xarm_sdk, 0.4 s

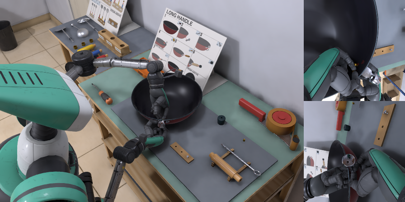R 499 129 81, 43 90 8, 76 -32 -57, 0, tips 18 37 106, 19 55 108, 7 45 62, -11 43 56, -22 42 51. L 501 128 84, -51 -77 -38, -42 -16 89, 0, tips 18 -35 106, 19 -54 109, 6 -46 63, -10 -43 56, -22 -42 51. Base. Camera 298 -659 952, 17 71 -68, 95 -30 -8
right.set_servo_cartesian([499.4, 129.4, 81.4, -81.7, -55.1, -32.7])
right.set_gripper_position(0)
right.move_thumb(18.2, 36.8, 106.4)
right.move_index(18.6, 55.2, 108.3)
right.move_middle(6.7, 45.4, 62.4)
right.move_ring(-10.6, 43.3, 56.0)
right.move_little(-21.9, 41.8, 51.2)
left.set_servo_cartesian([500.8, 127.9, 84.0, 112.8, -14.2, -39.5])
left.set_gripper_position(0)
left.move_thumb(18.1, -35.4, 106.5)
left.move_index(18.8, -53.9, 108.6)
left.move_middle(6.4, -45.6, 62.6)
left.move_ring(-10.2, -43.4, 56.0)
left.move_little(-22.0, -41.8, 50.8)
base.move(0.0, 0.0, 0.0)

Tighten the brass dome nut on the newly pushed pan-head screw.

right.set_servo_cartesian([499.7, 129.5, 81.5, -81.7, -55.1, -32.7])
right.set_gripper_position(3)
right.move_thumb(19.1, 46.3, 100.9)
right.move_index(20.6, 45.8, 103.3)
right.move_ring(-10.3, 43.1, 56.0)
right.move_little(-21.9, 41.7, 51.6)
left.set_servo_cartesian([501.1, 129.2, 83.5, 112.0, -9.0, -37.0])
left.set_gripper_position(4)
left.move_thumb(18.0, -34.0, 106.6)
left.move_index(18.9, -54.9, 108.7)
left.move_middle(6.4, -45.7, 62.0)
left.move_ring(-10.5, -43.4, 55.3)
left.move_little(-21.7, -42.2, 50.3)
